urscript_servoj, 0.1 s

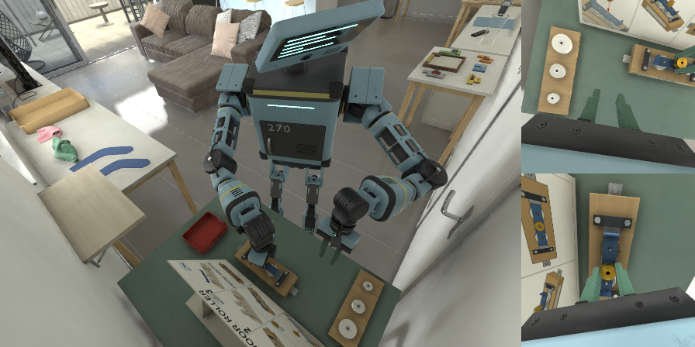R joints 81 -1 -68 53 -121 93 145, 560 -7 65, 1 -1 -100, -99 10 -1, 25. L joints 71 42 -59 105 -120 84 28, 525 198 129, 34 -16 -93, -42 -91 0, 30. Torso joints 498. Base. Camera 891 150 877, -65 -25 -72, -27 96 -9
servoj([1.4154, -0.0181, -1.1939, 0.9165, -2.1093, 1.6293, 2.5226]) # right
rq_move(197) # right
servoj([1.2472, 0.7401, -1.0322, 1.8292, -2.0957, 1.4705, 0.4908]) # left
rq_move(186) # left
set_torso([0.498])
set_base([0.000, 0.000, 0.0000])

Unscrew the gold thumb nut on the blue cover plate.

servoj([1.4168, -0.0165, -1.1978, 0.9195, -2.1056, 1.6279, 2.4904]) # right
rq_move(255) # right
servoj([1.2479, 0.7397, -1.0324, 1.8290, -2.0955, 1.4718, 0.4910]) # left
set_base([0.000, 0.000, 0.0001])
